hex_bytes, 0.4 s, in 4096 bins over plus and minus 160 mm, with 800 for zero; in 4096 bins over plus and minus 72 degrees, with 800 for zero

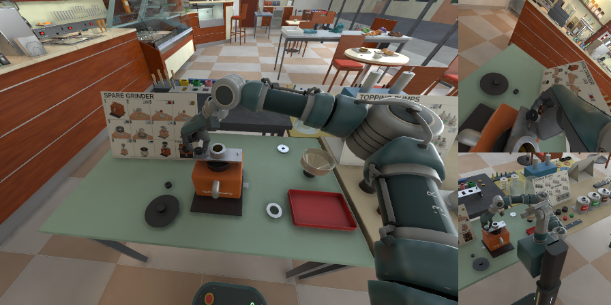R -103 356 358, 1 100 -1, -99 1 17, 10, tips 15 30 124, 17 64 125, 6 45 63, -10 43 55, -22 42 50. Base. Head 6 46. Camera 556, 0 72 69, 100 0 0

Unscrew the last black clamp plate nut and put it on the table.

7F98137FC80A7FE30AFFF8047F1806800800800800800800800800800800800800800800800800800
